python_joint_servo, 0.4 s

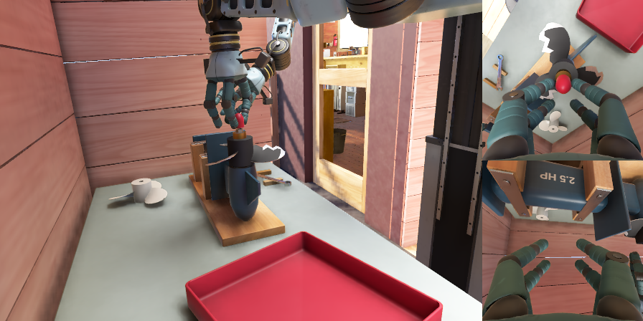R joints 10 102 -66 134 -44 -32 34, 395 -335 242, 80 17 -57, -21 98 0, 40, tips 19 -28 131, 19 28 131, -19 28 131, -19 -28 131. L joints 60 -11 -71 65 53 -97 -66, 438 -117 245, -1 0 -100, 70 71 0, 24, tips 19 20 131, 19 -20 131, -19 -20 131, -19 20 131. Torso joints 840. Base. Camera 605 536 355, -26 -92 -29, -96 29 -7
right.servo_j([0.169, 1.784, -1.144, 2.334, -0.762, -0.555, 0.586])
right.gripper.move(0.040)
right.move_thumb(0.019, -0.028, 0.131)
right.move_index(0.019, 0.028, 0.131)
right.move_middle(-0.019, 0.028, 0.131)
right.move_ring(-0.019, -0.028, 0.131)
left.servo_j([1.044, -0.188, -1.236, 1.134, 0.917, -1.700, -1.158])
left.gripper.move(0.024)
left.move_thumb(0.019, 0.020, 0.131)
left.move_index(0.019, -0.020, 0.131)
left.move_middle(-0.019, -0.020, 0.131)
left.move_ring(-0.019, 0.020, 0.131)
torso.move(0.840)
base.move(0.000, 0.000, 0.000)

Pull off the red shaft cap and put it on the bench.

right.servo_j([0.169, 1.784, -1.144, 2.334, -0.763, -0.555, 0.587])
left.gripper.move(0.017)
left.move_index(0.019, -0.015, 0.131)
left.move_middle(-0.019, -0.013, 0.131)
left.move_ring(-0.019, 0.013, 0.131)
